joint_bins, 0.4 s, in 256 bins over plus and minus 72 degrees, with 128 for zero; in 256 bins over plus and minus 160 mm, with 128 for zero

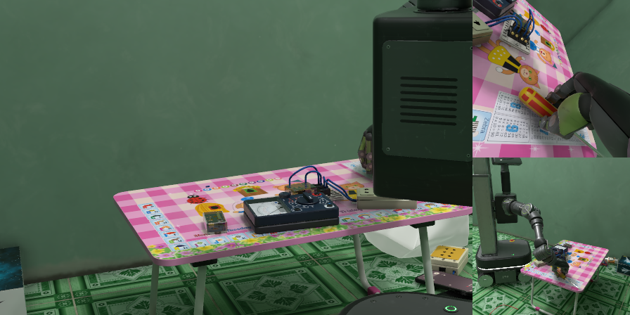R joints 103 57 -49 48 -94 80 55, 322 -589 316, 11 4 -99, 93 34 11, 23, tips 15 30 113, 25 68 114, 7 69 114, -12 48 55, -26 46 51. Torso joints 247. Camera -175 918 766, 47 -85 -26, -88 -47 -5

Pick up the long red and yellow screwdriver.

128 128 128 128 128 128 128 89 127 121 129 128 132 129 128 133 129 128 128 128 128 128 128 128
